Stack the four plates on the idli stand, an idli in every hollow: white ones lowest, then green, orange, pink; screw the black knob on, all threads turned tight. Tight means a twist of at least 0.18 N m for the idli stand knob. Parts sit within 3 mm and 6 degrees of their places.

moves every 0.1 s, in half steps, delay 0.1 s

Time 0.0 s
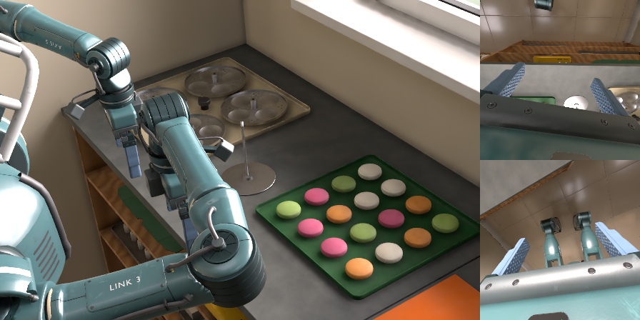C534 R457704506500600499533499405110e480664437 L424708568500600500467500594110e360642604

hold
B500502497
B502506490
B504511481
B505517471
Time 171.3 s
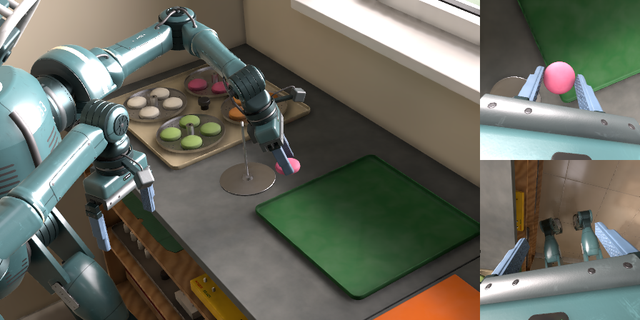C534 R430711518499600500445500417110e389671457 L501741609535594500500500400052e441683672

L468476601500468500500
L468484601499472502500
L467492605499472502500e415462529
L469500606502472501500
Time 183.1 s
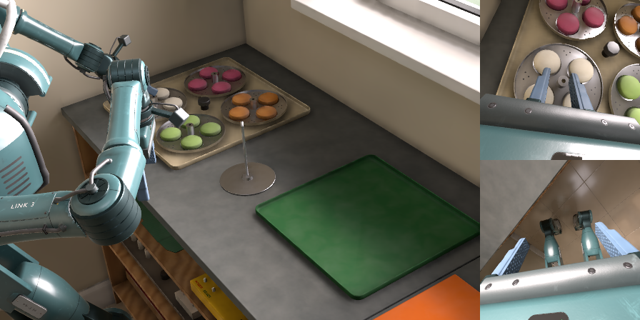C534 R436711553500600500498500400110e433671480 L416754720559571539555500416032e329666680

hold
hold
L506520493e495528505
L512540487e493556511
L511538491e496548507
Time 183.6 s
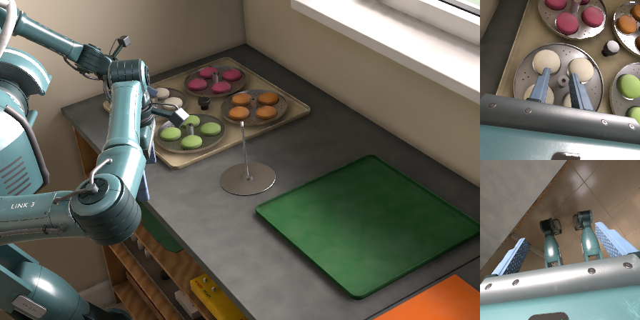C534 R436711553500600500498500400110e433671480 L416757719560570539554500416032e328672681

L503526497e499530504
L500512500e501514502
L500504500e498504499
Le500502500
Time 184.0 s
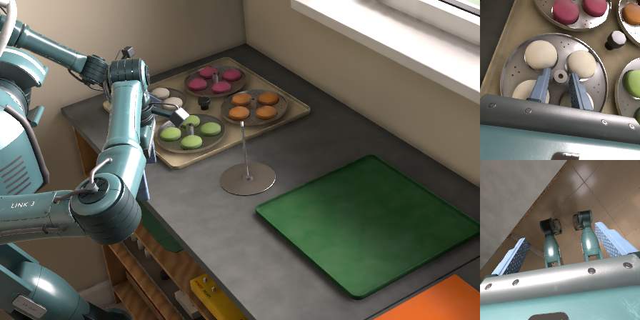C534 R436711554500600500498500400110e433671480 L418762718560570539554500416032e327676682

hold
hold
L500500500498500499468
hold
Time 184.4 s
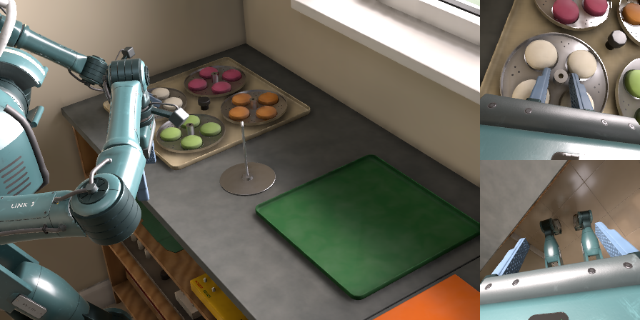C534 R436711554500600499498499400110e433671480 L418762718560570539554500416031e327676682

hold
hold
L500498500
L500488500
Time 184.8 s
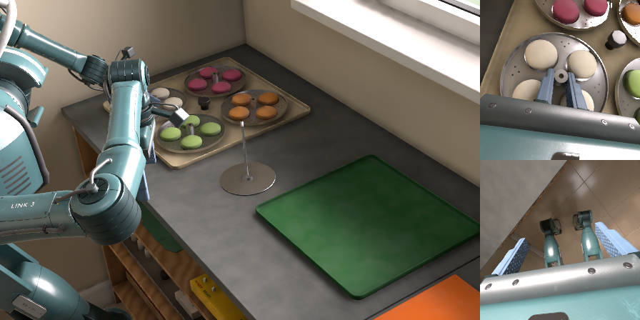C534 R436711553500600499498499400110e433671480 L418762718560571538554500416019e328675682

L500474500e493486494
L501456496e488478491
L507440489502500501500
L523432469
